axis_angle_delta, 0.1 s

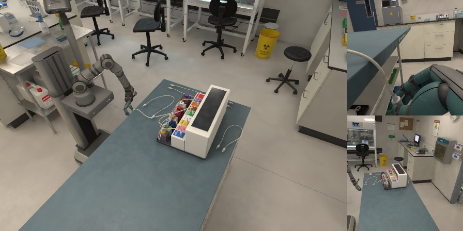R 393 122 782, 75 -26 -61, -26 -96 9, 8, tips 13 29 104, 20 50 105, 6 49 105. Base. Camera 1246 -724 1977, -34 60 -72, 88 48 -1

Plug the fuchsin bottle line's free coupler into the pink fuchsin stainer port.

gripper: 0.0; thumb: 0.2 1.4 -0.5; index: -0.1 -0.9 -0.3; middle: 0.0 -0.6 -0.3
base: 0.0 0.0 0.0
